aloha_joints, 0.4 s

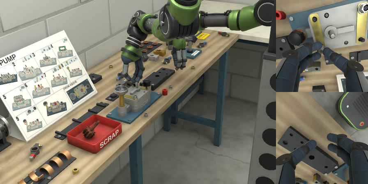R joints 2 -17 99 -31 -53 -127, 391 -277 881, 0 0 -100, -74 67 0, 21, tips 0 -19 145, 12 18 146, -12 19 147. L joints -40 19 61 -34 -95 -66, 474 -35 896, -2 -4 -100, 30 95 -5, 1, tips 0 10 145, 12 -9 146, -12 -8 146. Torso joints 821. Base. Camera -284 1150 1578, 47 -75 -47, -86 -51 -3
[-0.695, 0.332, 1.060, -0.597, -1.659, -1.151, 0.01, 0.000, 0.010, 0.145, 0.012, -0.009, 0.146, -0.012, -0.008, 0.146, 0.033, -0.301, 1.722, -0.545, -0.925, -2.219, 0.16, 0.000, -0.019, 0.145, 0.012, 0.018, 0.146, -0.012, 0.019, 0.147, 0.821, 0.000, 0.000, 0.000]

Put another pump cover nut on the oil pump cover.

[-0.694, 0.337, 1.041, -0.597, -1.647, -1.144, 0.00, 0.000, 0.004, 0.143, 0.012, -0.002, 0.144, -0.012, 0.000, 0.143, 0.033, -0.301, 1.722, -0.545, -0.925, -2.219, 0.16, 0.000, -0.020, 0.145, 0.012, 0.019, 0.147, -0.012, 0.018, 0.147, 0.821, 0.000, 0.000, 0.000]
